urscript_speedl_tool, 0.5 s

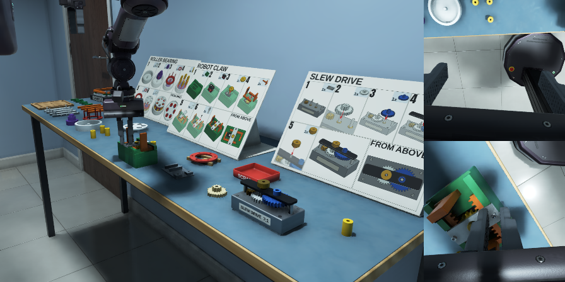R -251 303 1025, 0 100 0, -98 0 -17, 13. L -451 -9 1268, 0 100 0, 51 0 -86, 110. Base. Camera 375, 0 29 96, 100 0 0

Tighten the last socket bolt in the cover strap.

speedl(in_tool([-0.002, 0.001, -0.001, 0.00, -0.01, -2.10]), a=5) # right
rq_move(225) # right
speedl(in_tool([0.000, 0.000, 0.000, 0.00, 0.00, 0.00]), a=5) # left
rq_move(0) # left
set_base([0.000, 0.000, 0.000])
